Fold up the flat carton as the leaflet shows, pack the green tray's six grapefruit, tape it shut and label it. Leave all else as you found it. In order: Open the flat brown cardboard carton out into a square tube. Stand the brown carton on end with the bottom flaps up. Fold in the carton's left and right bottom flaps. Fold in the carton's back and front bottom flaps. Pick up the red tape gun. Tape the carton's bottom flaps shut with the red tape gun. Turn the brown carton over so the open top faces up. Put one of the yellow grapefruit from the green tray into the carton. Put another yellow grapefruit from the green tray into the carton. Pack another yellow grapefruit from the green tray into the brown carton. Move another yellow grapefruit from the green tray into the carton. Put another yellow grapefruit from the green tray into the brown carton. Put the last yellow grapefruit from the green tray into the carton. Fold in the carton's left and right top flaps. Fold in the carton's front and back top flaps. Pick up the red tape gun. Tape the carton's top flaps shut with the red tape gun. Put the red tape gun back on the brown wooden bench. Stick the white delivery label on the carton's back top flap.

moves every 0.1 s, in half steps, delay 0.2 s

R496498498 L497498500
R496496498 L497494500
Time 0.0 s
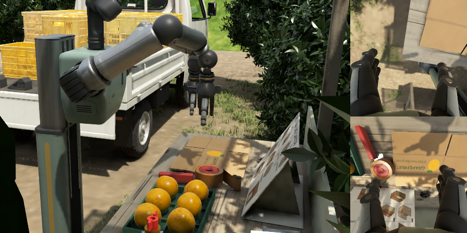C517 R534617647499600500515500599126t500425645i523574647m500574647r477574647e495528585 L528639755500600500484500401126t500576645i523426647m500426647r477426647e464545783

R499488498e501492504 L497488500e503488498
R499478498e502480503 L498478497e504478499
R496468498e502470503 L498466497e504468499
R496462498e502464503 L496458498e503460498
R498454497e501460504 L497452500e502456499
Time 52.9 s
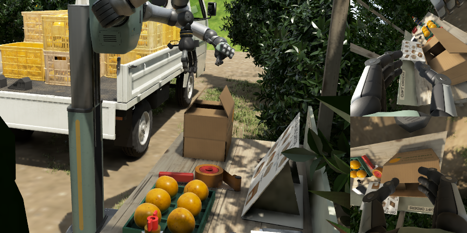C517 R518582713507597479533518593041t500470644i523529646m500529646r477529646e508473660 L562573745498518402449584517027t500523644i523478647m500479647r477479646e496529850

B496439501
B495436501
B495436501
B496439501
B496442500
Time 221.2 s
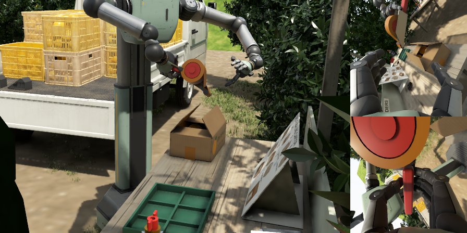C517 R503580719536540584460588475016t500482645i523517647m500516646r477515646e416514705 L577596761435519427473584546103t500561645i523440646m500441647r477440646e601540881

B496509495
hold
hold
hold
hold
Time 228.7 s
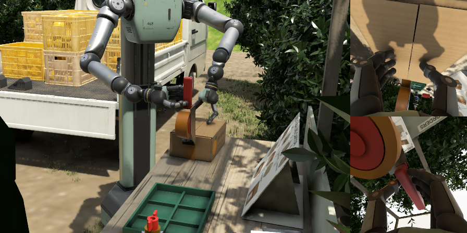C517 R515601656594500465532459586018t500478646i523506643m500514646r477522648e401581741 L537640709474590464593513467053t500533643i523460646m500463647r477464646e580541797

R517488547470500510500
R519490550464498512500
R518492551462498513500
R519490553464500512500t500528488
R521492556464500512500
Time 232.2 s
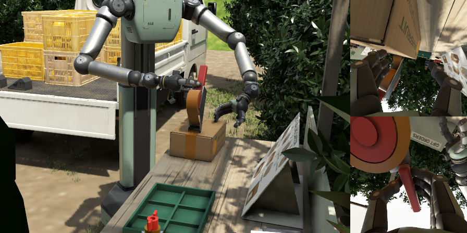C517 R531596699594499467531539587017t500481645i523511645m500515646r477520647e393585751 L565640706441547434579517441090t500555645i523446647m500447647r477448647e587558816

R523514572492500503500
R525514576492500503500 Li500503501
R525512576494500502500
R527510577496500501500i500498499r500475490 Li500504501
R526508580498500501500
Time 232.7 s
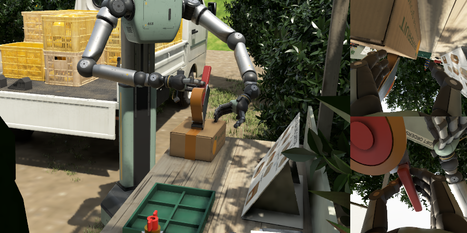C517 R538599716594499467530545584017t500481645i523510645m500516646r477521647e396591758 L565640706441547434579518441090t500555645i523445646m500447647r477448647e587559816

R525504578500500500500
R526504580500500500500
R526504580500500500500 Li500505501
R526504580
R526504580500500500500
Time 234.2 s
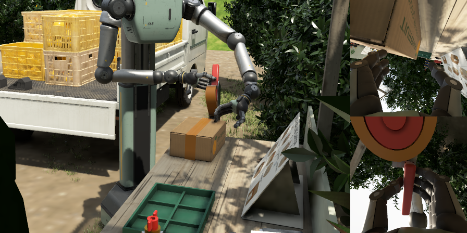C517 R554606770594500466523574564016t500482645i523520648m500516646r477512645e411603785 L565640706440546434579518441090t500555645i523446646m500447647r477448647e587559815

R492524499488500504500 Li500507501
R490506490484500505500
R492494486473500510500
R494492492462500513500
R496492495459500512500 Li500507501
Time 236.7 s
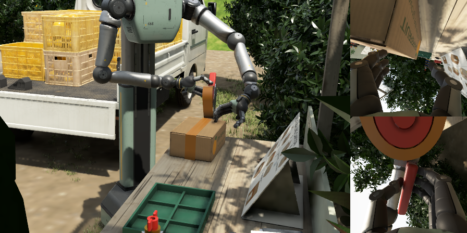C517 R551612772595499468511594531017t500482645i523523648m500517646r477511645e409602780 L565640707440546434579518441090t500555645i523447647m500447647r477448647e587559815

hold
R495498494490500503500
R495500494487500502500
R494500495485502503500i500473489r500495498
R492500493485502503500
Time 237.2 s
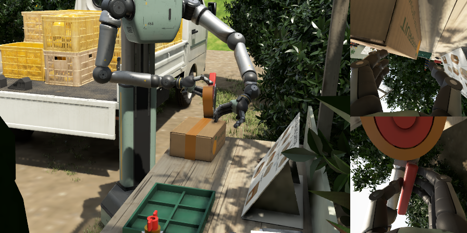C517 R551612773595499469510595529017t500482645i523523648m500517646r477510645e409602780 L565640707440546434579518441090t500555645i523447647m500447647r477448647e587559815

R494510492488502504500i500474490 Li500509500
R496522491488502504500 L497512502
R497528490
R496530488490504503500
R495530489488504504500i500471489r500497499
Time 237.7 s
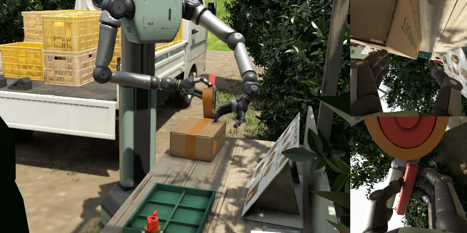C517 R550617773595499469509596525017t500482645i523524648m500517646r477510645e409602780 L565640707440546434579518441090t500555645i523447647m500447647r477448647e587559815

R495526489i500472489
R492510479497502500500i500474490
R488492467506502498500
R485476456514502495500i500472489
R482468449520504493500
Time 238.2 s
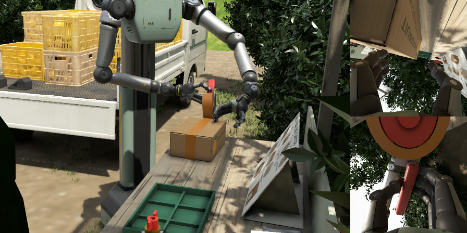C517 R550621771595499469510595529017t500482645i523525648m500517646r477510645e409602780 L565640707440546434579518441090t500555645i523447646m500447647r477448647e586559815

R479462441529504489500
R478460439535502487500i500473490r500498500
R481470450527502490500i500469488
R486482468518502494500 Li500508501
R495490494515502497500
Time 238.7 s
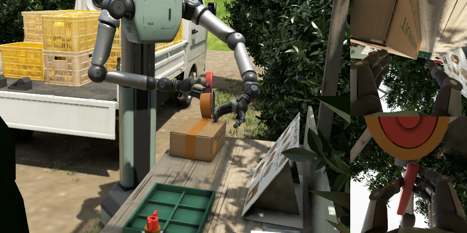C517 R546612759595498468521579558017t500482645i523525648m500518646r477511646e403599775 L565640707440546435579518441090t500555645i523447646m500447647r477448647e587559815

R502490513516502495500
R507486530520502493500t500522490i500471488r500495498
R509482536521502492500 Li500509501
R507480530517500493500
R503476520512500496500
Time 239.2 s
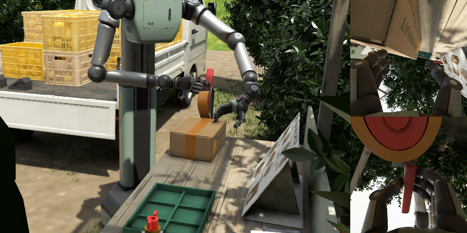C517 R547608763594499467526564572017t500482645i523521647m500517646r477513646e403601781 L565640706440547435579519441090t500555645i523447646m500447647r477448647e587558815

R500474510508500497500
R498468507503500498500 L497508502i500509501
R497434502 L497492502
R495400494500500500500 L498474504
R490406475 L500456503i500505501
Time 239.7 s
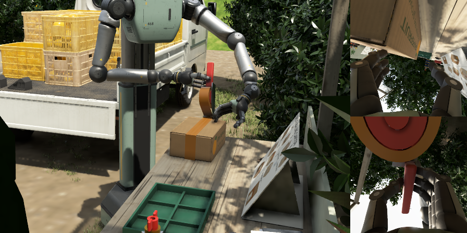C517 R547599766594499467528558577017t500482645i523521647m500517646r477513646e404601783 L565640707440547435579518441090t500555645i523450647m500447647r477448647e587558816

R482440466 L498452511i500496500
R487470475 L511466546i500493499
L525482586
R500496503 L535486606i500496499
L533486607
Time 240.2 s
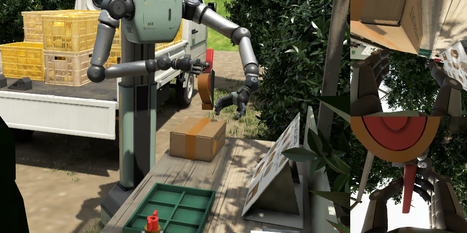C517 R545585759594499467528557577017t500482645i523521647m500517646r477513646e402600777 L568631716442548434580516442091t500555645i523449647m500447647r477448647e598551829

L533488607e531468584
L531488596
L516490555
L503498520
hold
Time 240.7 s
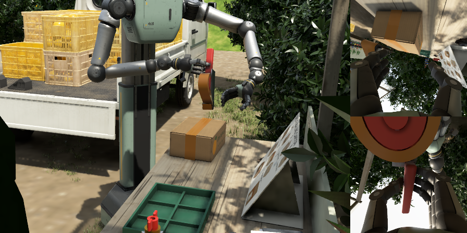C517 R545585760594499467528557577017t500482645i523521647m500517646r477513646e402600777 L577628741442547434580516442090t500555645i523447646m500447647r477448647e606544850

hold
hold
hold
R495496504 L496498501
R492498503 L493498500
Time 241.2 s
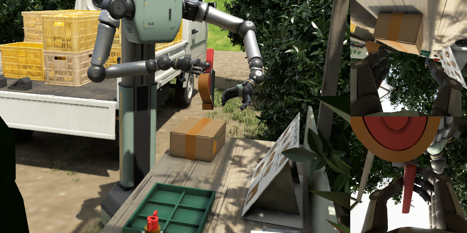C517 R545585760594499467528557577017t500482645i523521647m500517646r477513646e402600777 L577628741441547434579517441090t500555645i523447646m500447647r477448647e606544850

L493498498
hold
hold
hold
L497460502t500496500i500503500m500502500r500502500
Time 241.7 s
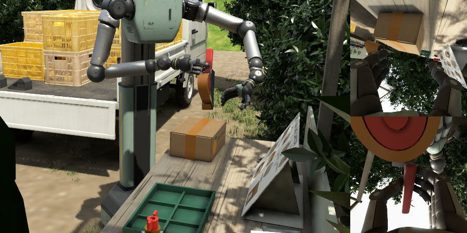C517 R545585760594499467528557577017t500482645i523521647m500517646r477513646e402600777 L576628741441547434579517441090t500555645i523447646m500447647r477448647e606544850

L497428502t500494500i500506500m500504500r500504500
Ri500473487r500494498 L497444502r500504500
L496478501i500506500m500504500r500505500
Li500505500m500504500r500505500
Li500505500m500504500r500505500
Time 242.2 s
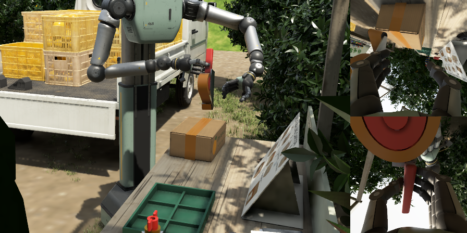C517 R545585760594499467528557577017t500482645i523520647m500517646r477513646e402600777 L576618741442547434579517441081t500550645i523453646m500451647r477452647e608539853

Lt500498500i500505500m500504500r500505500
Lt500497500i500505500m500504500r500505500
Lt500496500i500505500m500504500r500505500
Lt500496500i500505500m500505500r500505500
Lt500496500i500505500m500505500r500505500
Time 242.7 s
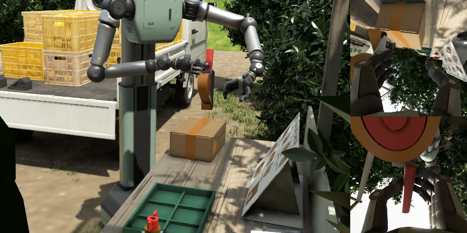C517 R545585760594499467528557577017t500482645i523520647m500517646r477513646e402600777 L576618741441547434579517441073t500547645i523460646m500456647r477459647e608539853

Lt500495500i500505500m500505500r500505500
Lt500495500i500505500m500505500r500505500 B501496502
Lt500495500i500505500m500505500r500505500 B502491505
Lt500495500i500505500m500505500r500505500 B504486509
Lt500495500i500505500m500505500r500505500 B505482511
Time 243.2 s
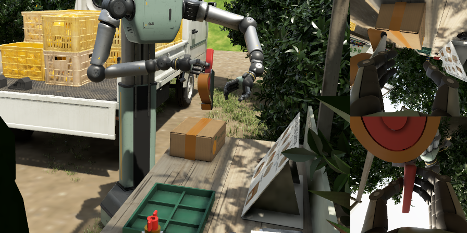C517 R545585760594499467527558577017t500482645i523520647m500517646r477513646e401600776 L576619741442547434580517442060t500541645i523467646m500463647r477466647e606539853

Lt500495500i500505500m500505500r500505500 B507477514
Lt500495500i500505500m500506500r500505500 B508472518
Lt500495500i500505500m500506500r500506500 B509467521
Lt500495500i500505500m500506500r500506500 B511462524
Lt500495500i500505500m500506500r500505500 B512459526
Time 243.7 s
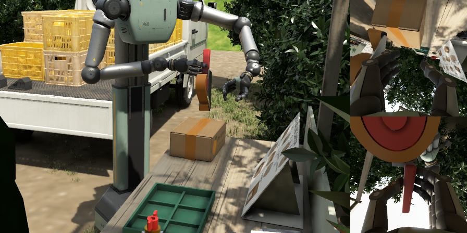C517 R540585754596499473523558579017t500482645i523520647m500517646r477513646e396600761 L573619737446547430583517447046t500535645i523475646m500471647r477473647e596539851

Lt500495500i500505500m500506500r500506500 B513455528
Lt500495500i500505500m500506500r500506500 B515450531
Lt500495500i500505500m500506500r500506500 B516447533
Lt500495500i500505500m500506500r500506500 B517445534
Rt500521491 Lt500495500i500505500m500506500r500506500 B518441537
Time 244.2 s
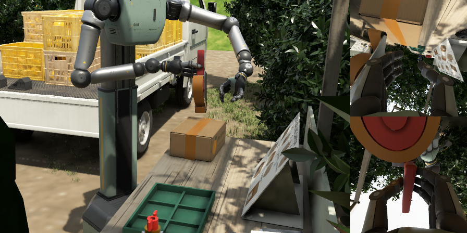C517 R532585742599499484514557581017t500482645i523520647m500517646r477513646e388600733 L566618729454547425589517457030t500528645i523482646m500480647r477482647e577539845

Lt500495500i500505500m500506500r500506500 B519439539
Lt500495500i500505500m500506500r500505500 B519437540
Lt500495500i500504500m500505500 B520434541
Lt500495500i500503500 B520433542
Lt500495500 B521431544
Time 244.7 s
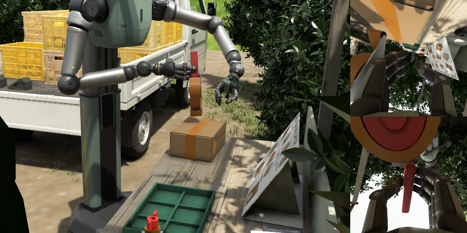C517 R524585725600499499501557582017t500482645i523520646m500516646r477513646e383600695 L560618717466547419594517470015t500521645i523489647m500488647r477490647e553539834

Lt500495500 B521432543
Lt500495500 B522430544
Lt500495500 B522430544
Lt500498499i500501500m500501499r500501499 B522431544
Lt500496498i500503499m500503499r500503499 B522431543
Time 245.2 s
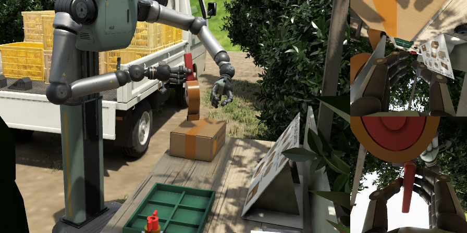C517 R518585705599499516488557581017t500482645i523520646m500516646r477513646e384600652 L555618704480547414598517487007t500514645i523490646m500490647r477490647e528539817

Lt500498500i500500501m500500499r500500499 B521433542
Lt500498500i500501500m500501500r500501500 B520434542
Lt500496499i500502499m500502499r500502499 B519436541
Rt500522490m500488496r500495499 Lt500500501i500499500m500499501r500498501 B519437540
Lt500500501r500498501 B519439538
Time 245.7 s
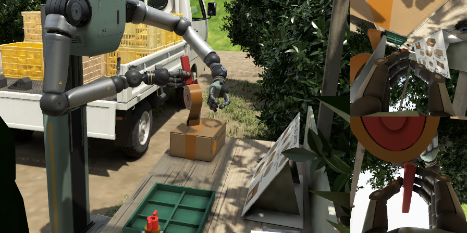C517 R516585685595499532474557578017t500482645i523520646m500516646r477513646e393600611 L552618690495547412599517503001t500511644i523492646m500492646r477492646e508539797

B518441537
Lm500499500 B517445534
B516448533
B514452530
B513455529
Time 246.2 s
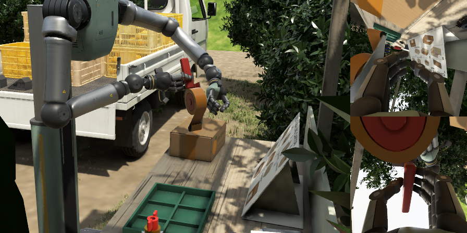C517 R516585668589499545464557574017t500482645i523520646m500516646r477513647e405600577 L552618677507548412597517516003t500511645i523491647m500491647r477491647e493539778

B511460525
B510465522
B509469519
B508473517
B506477515
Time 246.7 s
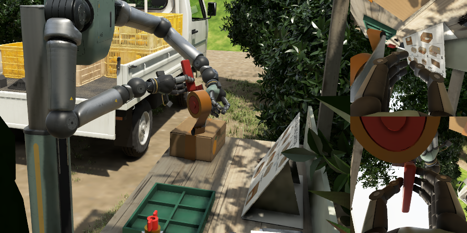C517 R518585656585499553457557570017t500482645i523520646m500516646r477513647e415600556 L553618669515547413595517526003t500511645i523491647m500490647r477491647e484539764

B505483511
B504488507
B502493504
hold
hold
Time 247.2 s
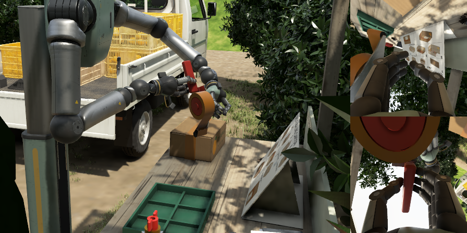C517 R519585652583499556455557568017t500482645i523520646m500516646r477513647e420600547 L553618666518547414594517529003t500511645i523491647m500490647r477491647e481539758

hold
hold
hold
hold
hold
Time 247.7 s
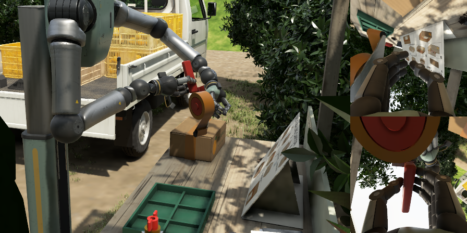C517 R519585652583499556455557568017t500482645i523520646m500516646r477513647e420600547 L553618666518547414594517529003t500511645i523491647m500490647r477491647e481539758

hold
R497500485484482495500 L497494500
R499504468467464492500 L499490498
R502514442463458490500 L500488497
R501522423463458487500 L499490496
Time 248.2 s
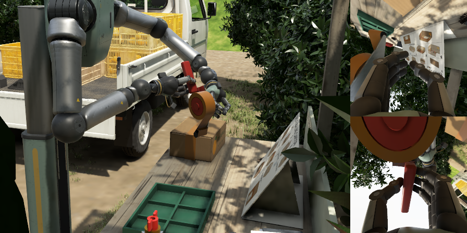C517 R518586650575504566448566554017t500482645i523520646m500516646r477513647e427594536 L553618667518547414594517529003t500511645i523491647m500490647r477491647e481539758

R498532410464458484500 L499490498
R495536402465456483500 L498488501
R494542398467456482500 L497488502
R499544397471458481500 L497488502
R500550396473458480500 L498490501
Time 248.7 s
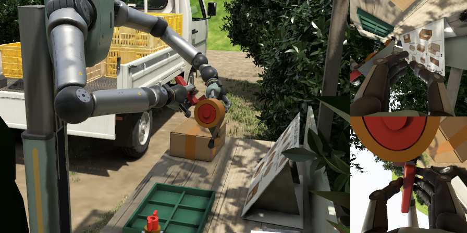C517 R517596627545521587445583508017t500482645i523520646m500516646r477512647e436567506 L554615666518547414594517529003t500511645i523491647m500490647r477491647e481537759

R500554401475458479500 L500490500
R500558406477456475500 L500490500
R500564408477454472500 L498490501
R501568420479454471500 L498490501
R501570437480454473500 L500490503
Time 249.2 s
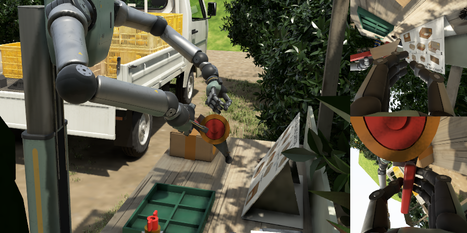C517 R516612601513536592467589470017t500482645i523520646m500516646r477512647e442555501 L554613667518547414594517529003t500511645i523491647m500490647r477491647e480536760

R501572457482452471500 L500490503
R501566474486454473500 L498490501
R502540486491470481500 L497492502
R501512494
hold
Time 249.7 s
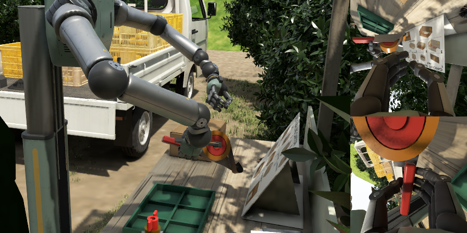C517 R516630590487547587500588452017t500482645i523520646m500516646r477512647e460554509 L555611667518547414594517529003t500511645i523491647m500490647r477491647e480535760

R497496500499500496500
hold
hold
hold
hold
